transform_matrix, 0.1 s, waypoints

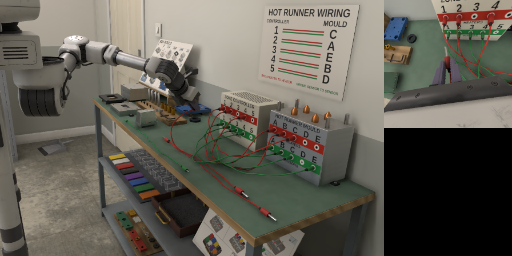R 797 99 160, 67 24 -71, 32 -95 -2, 13. Base. Camera 147 -995 505, 48 82 -32, 87 -50 3
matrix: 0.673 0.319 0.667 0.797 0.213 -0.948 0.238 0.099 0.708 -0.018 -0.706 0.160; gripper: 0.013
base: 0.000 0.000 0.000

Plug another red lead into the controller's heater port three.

matrix: 0.699 0.162 0.696 0.842 0.103 -0.987 0.126 0.073 0.708 -0.016 -0.706 0.154; gripper: 0.000
